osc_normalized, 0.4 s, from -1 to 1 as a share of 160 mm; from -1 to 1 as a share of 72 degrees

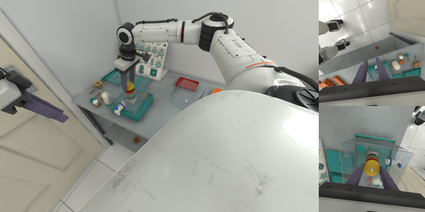R 580 -326 174, 20 6 -98, -29 96 1, 56. L 526 -13 260, 0 -26 -97, 100 3 -1, 30. Base. Head -49 49. Camera 122 -59 570, 44 -50 -75, -75 -66 0

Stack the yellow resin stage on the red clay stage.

[0.000, -0.001, -0.058, 0.000, 0.000, 0.000, -0.05, 0.000, 0.000, 0.000, 0.000, 0.000, 0.000, 0.53, 0.000, 0.000, 0.000, 0.000, 0.000]
